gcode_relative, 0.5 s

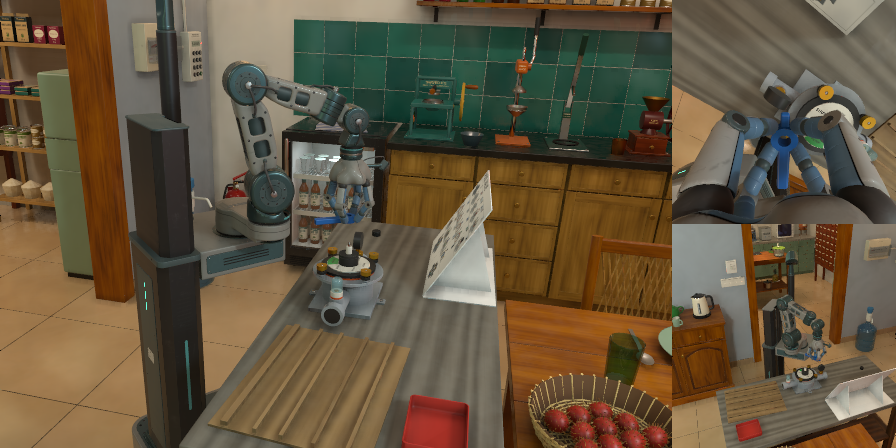R 270 -230 199, 0 1 -100, -88 -48 -1, 30, tips 0 -24 156, 24 0 157, 0 25 157, -24 0 157. Base. Camera -637 -1403 705, 56 76 -34, 81 -58 3

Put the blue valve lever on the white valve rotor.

G91 G1 X-49.3 Y-69.6 Z11.9 A-0.1 B-0.4 C-26.9 S15.0
